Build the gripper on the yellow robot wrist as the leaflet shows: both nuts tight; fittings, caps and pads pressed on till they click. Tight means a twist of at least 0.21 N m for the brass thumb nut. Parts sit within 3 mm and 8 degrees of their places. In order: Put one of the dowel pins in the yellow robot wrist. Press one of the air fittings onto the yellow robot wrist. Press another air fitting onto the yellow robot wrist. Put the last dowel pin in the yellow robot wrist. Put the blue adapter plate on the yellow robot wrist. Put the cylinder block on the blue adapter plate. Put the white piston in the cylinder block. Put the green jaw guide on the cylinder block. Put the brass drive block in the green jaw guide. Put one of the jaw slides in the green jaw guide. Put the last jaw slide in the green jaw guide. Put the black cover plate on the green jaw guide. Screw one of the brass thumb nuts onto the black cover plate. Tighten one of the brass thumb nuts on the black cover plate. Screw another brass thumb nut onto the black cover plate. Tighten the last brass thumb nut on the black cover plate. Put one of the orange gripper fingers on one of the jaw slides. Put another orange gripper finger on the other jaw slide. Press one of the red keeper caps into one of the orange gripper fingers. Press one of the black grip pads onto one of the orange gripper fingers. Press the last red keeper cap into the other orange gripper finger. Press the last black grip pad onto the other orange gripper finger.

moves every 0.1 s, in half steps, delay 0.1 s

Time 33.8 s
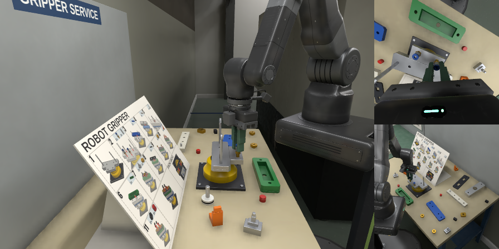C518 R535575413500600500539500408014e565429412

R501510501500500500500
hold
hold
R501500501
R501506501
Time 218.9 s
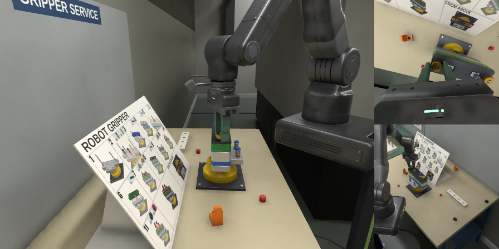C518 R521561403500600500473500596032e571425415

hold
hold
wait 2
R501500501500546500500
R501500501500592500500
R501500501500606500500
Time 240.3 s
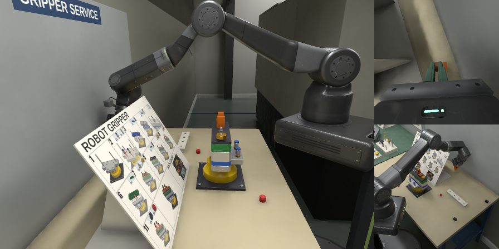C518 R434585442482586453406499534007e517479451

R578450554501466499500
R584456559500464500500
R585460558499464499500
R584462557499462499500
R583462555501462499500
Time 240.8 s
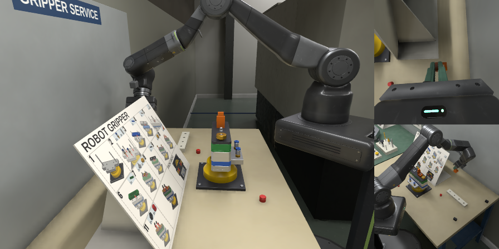C518 R455572458498586450400500503007e525465460

R582462552501462499500
R584460545500462500500
R585458538500464500500
R586456531501464499500
R586454520501462499500
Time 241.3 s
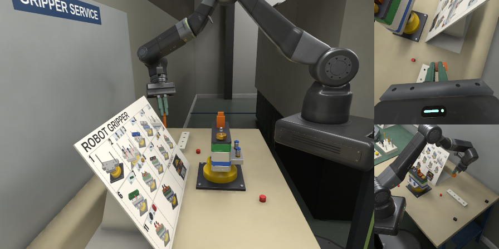C518 R477562470515587452405499469007e533453466

R585452506500462497500
R582450489499462499500
R577450473500462500500
R569452458501462499500
R563454444501462499500
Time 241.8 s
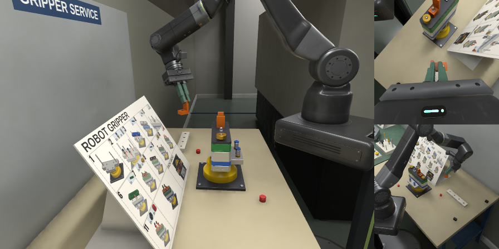C518 R499549468531587461422499438007e545439462

R554456433500462500500
R546458428500464500500
R538462421499464499500
R537464417499464499500
R538466412500464500500
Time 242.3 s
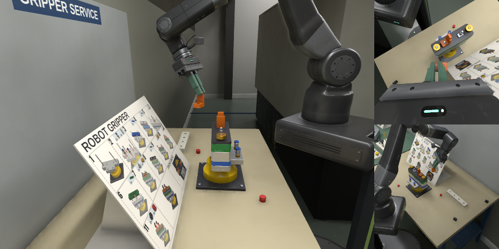C518 R511538448543587474449500414007e556429448

R538468410500464500500
R536478408499466499500
R535492410499468499500
R533520421500472500500
R527542435500476500500
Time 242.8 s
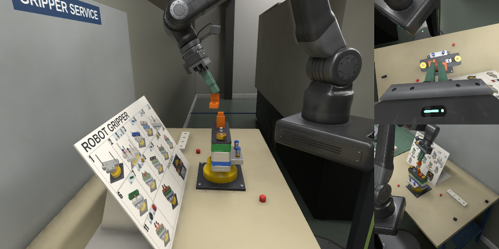C518 R521533423549587490480500402007e565424433

R517548461499486499500
R507542484
R501524499
hold
hold
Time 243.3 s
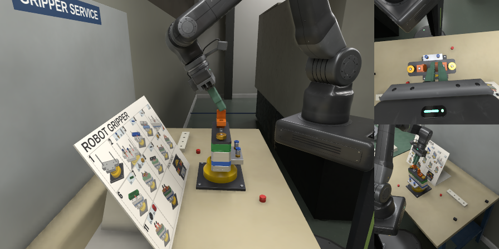C518 R524543416550586494488500401007e561428425

hold
hold
hold
R501500501
R500500503
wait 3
R501502501
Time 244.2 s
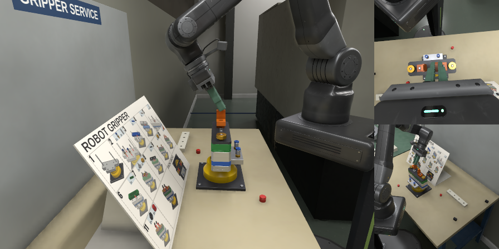C518 R524543416550586494488500401007e561428426

R503506503
R503510503
R503510500
R503510500
R501510501
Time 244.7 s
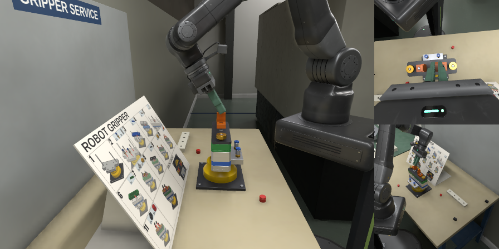C518 R524546416550586494488500401007e560428425

R501510501
R501510501
R501510501
R501510501
R501510501
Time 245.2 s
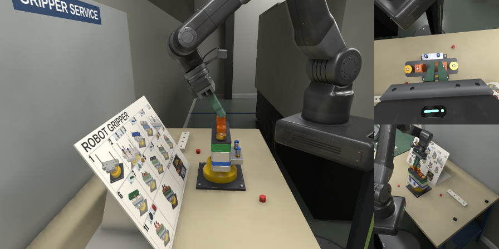C518 R524549416550586494488500401007e558430425

R501510501
R503510500
R503506500
R501502501
hold
hold
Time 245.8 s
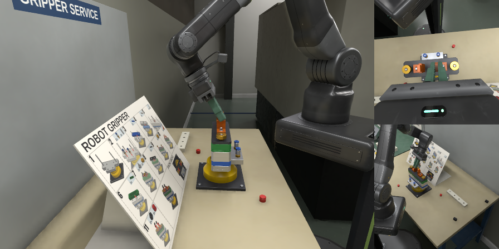C518 R524551416550586494488500401007e556431424

hold
R501502501501500501511
hold
hold
hold
hold
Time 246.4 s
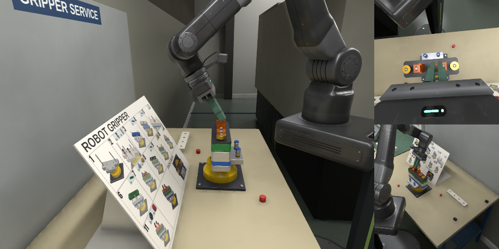C518 R524551416550586494488500401013e557431424

hold
R503494500
R503482500
R500468506499500501500
R493462534500492506500
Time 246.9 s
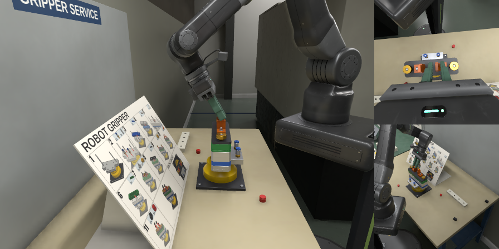C518 R524549416550587494488500401018e558430424

R484466567500484508500
R478476591500476514500
R475488603501470517516
R475500603499468518500
R472512600499468518500
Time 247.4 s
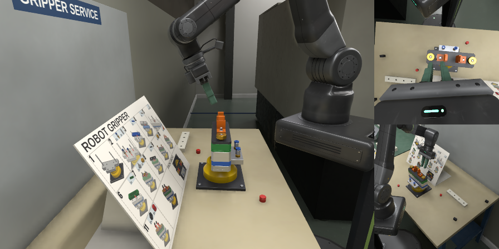C518 R518543437539592503508500400018e563425432

R475530591498468517500
R477546583496468519500
R480562571495466520500
R484574559495466520500
R486584544494468519500
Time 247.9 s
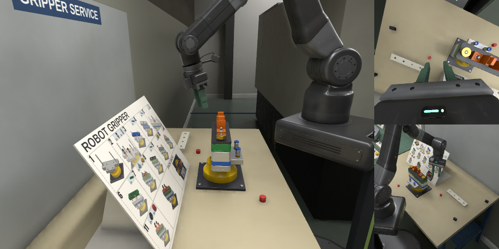C518 R512555460521597508538499408034e559427441

R488590536492468517500
R491598527491468516500
R494602519491468516500
R495604512491470516500
R497600506491474513500
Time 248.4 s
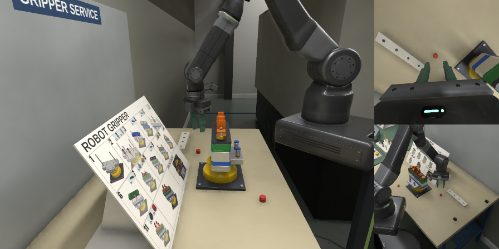C518 R508581468505600503564500424034e545438447

R500582503
R501558501497496503500
R503530500
R503508500
R503500500501500501500
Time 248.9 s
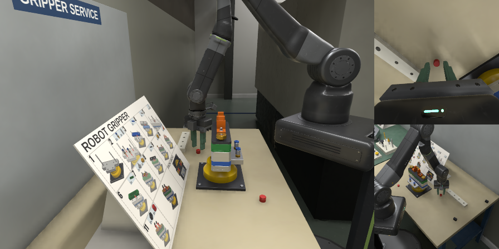C518 R508598469500600500571500430034e532451451

hold
R501498499
R501500499
R500508500
R500518500
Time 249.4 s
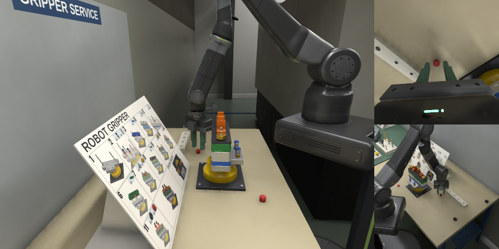C518 R508598468500600500571500430034e532452451

R500522500
R503520500
R503510500
hold
hold
